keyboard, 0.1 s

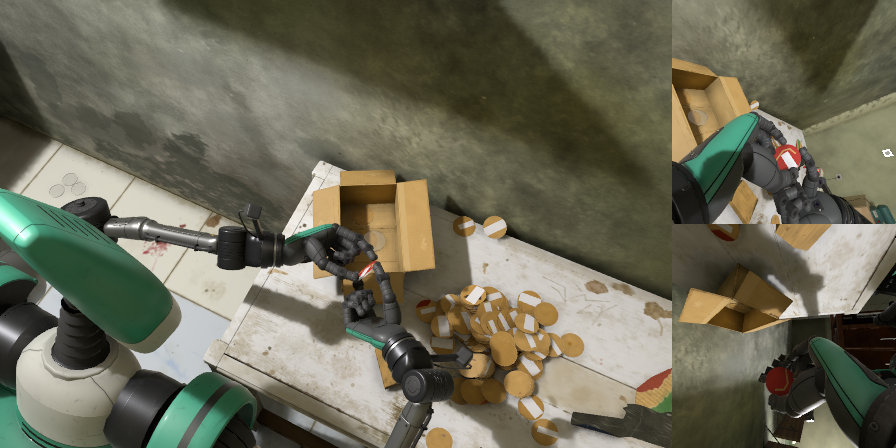R 31 1052 481, -22 -28 93, -53 84 13, 29, tips 15 16 125, 15 76 126, 6 44 71, -9 40 63, -21 39 57. L 19 1042 495, 81 0 -59, -57 -22 -79, 24, tips 15 -19 124, 15 -74 125, 7 -43 74, -10 -40 65, -21 -38 59. Camera 1868, -2 88 48, 100 2 0

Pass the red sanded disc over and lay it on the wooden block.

R> d2 f3 s3 l1 x3 L> a4 r3 w4 z3 index 0 -1 0
